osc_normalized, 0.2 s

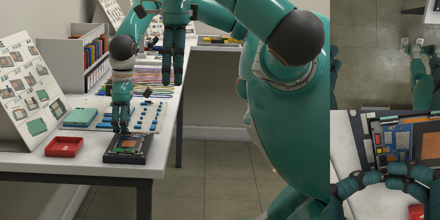R 485 25 789, -1 1 -100, 4 100 1, 5, tips 0 -13 130, 12 11 131, -12 7 130. L 321 382 1038, 0 0 -100, 0 -100 0, 126, tips 0 75 145, 12 -74 147, -12 -74 147. Base. Camera 250 1468 1251, 8 -96 -26, -100 -9 2

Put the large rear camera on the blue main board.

[-0.001, 0.001, -0.022, 0.000, 0.000, 0.000, 0.98, 0.000, 0.000, 0.000, 0.000, 0.000, 0.000, 0.000, 0.000, 0.000, 0.000, 0.000, 0.000, 0.000, 0.000, 0.000, -1.00, 0.000, 0.000, 0.000, 0.000, 0.000, 0.000, 0.000, 0.000, 0.000, 0.000, 0.000, 0.000]
